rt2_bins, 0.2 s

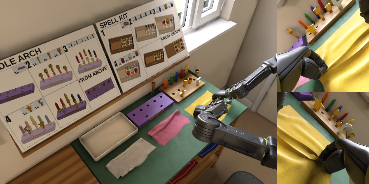R 518 -89 11, 1 0 -100, 100 0 1, 0, tips 13 39 100, 17 50 104, 3 53 104, -11 51 102, -23 53 92. L 518 76 11, 0 0 -100, -100 0 0, 0, tips 11 -42 100, 16 -45 104, 3 -46 104, -11 -43 102, -23 -45 92. Base. Camera 120 905 1091, 53 -45 -72, -65 -76 0

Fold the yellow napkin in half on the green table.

0 128 128 128 128 128 128 206 127 118 130 128 135 129 128 131 129 128 132 128 128 132 128 128 128 127 128 128 128 255 129 123 124 128 131 126 129 130 127 128 128 128 128 128 128 128 128 128
